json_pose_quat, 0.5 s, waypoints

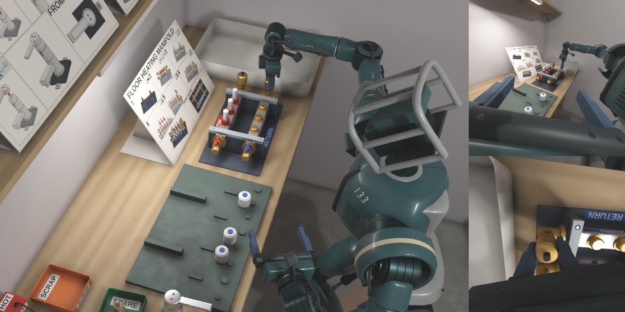R 327 -615 915, 0 0 -100, -8 100 0, 35. L 321 160 1113, 23 -97 -7, -97 -22 -12, 110. Base. Camera 431 953 2241, 0 -68 -74, -100 -5 4
{"right": {"position": [0.327, -0.615, 0.915], "rotation": [0.001, -0.040, 0.999, 0.000], "gripper": 0.035}, "left": {"position": [0.321, 0.160, 1.113], "rotation": [0.389, 0.546, -0.486, 0.560], "gripper": 0.110}, "base": [0.000, 0.000, 0.000]}

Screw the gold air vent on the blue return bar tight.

{"right": {"rotation": [0.001, -0.286, 0.958, 0.000], "gripper": 0.051}, "left": {"position": [0.322, 0.160, 1.113]}}
